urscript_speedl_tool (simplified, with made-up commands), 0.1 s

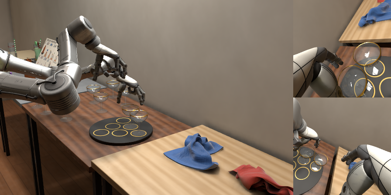R -159 355 1341, 0 100 0, 93 0 38, 104, tips 9 -10 133, 26 112 135, 6 113 135, -11 43 71. L -83 547 1565, -1 100 1, -100 -1 4, 100, tips 9 7 133, 26 -109 135, 7 -108 135, -11 -45 65. Base. Camera 696, 0 32 95, 100 0 0

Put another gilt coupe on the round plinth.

right: speedl(in_tool([0.004, 0.001, 0.000, 0.00, 0.00, 0.00]), a=5)
right: rq_move(0)
right: set_thumb([0.000, 0.000, 0.000])
right: set_index([0.000, 0.000, 0.000])
right: set_middle([0.000, 0.000, 0.000])
right: set_ring([0.000, 0.000, 0.000])
left: speedl(in_tool([-0.213, 0.037, -0.016, 0.04, 0.00, 0.00]), a=5)
left: rq_move(7)
left: set_thumb([0.000, 0.000, 0.000])
left: set_index([0.000, 0.000, 0.000])
left: set_middle([0.000, 0.000, 0.000])
left: set_ring([0.000, 0.006, 0.013])
set_base([0.000, 0.000, 0.00])
